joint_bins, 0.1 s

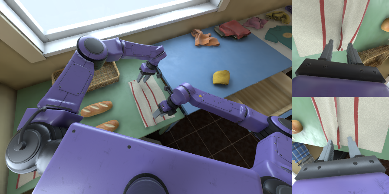R joints 62 40 95 120 64 83 14, 313 -7 832, -29 39 -87, 52 -70 -49, 42. L joints 96 10 54 65 74 111 -131, 521 149 832, -30 39 -87, -52 70 49, 41. Torso joints 731. Base. Head 14 63. Camera 112 15 1427, 44 11 -89, 25 -97 0

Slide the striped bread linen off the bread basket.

132 130 127 130 126 131 128 114 130 129 131 129 128 126 131 111 128 128 128 128 128 128
